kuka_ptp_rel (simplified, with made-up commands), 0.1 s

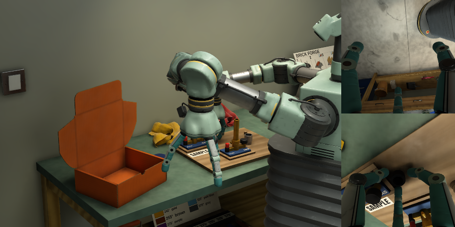R joints 84 36 -96 73 -121 95 4, 592 -263 35, 0 0 -100, -100 -8 0, 44, tips 0 -30 147, 26 15 146, -26 15 147. L joints 113 20 62 105 18 128 91, 183 581 334, 0 0 -100, 0 -100 0, 142, tips 0 82 147, 71 -41 147, -71 -41 147. Torso joints 393. Base. Camera -419 1669 913, 50 -80 -33, -85 -53 0

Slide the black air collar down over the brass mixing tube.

R: PTP_REL {A1 0.10, A2 -0.11, A3 -0.02, A4 -0.33, A5 0.09, A6 0.08, A7 -0.27}
R: GRIP(33.7)
